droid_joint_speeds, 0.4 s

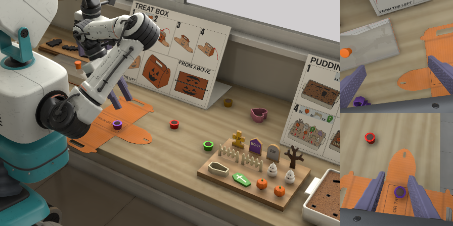R joints 132 14 -110 114 -61 99 -10, 339 -149 104, 8 -52 -85, -99 -12 -2, 48. L joints 111 24 -85 92 -70 103 -109, 433 81 145, 0 0 -100, 0 -100 0, 128. Torso joints 220. Base. Camera -741 -1285 1111, 63 54 -56, 65 -76 0

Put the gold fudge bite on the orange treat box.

[-0.02, 0.71, -0.17, -0.24, -0.31, -0.14, -0.18, 0.63, 0.00, 0.01, 0.00, 0.01, 0.00, 0.00, 0.00, 0.00, 0.001, 0.000, 0.000, 0.000]
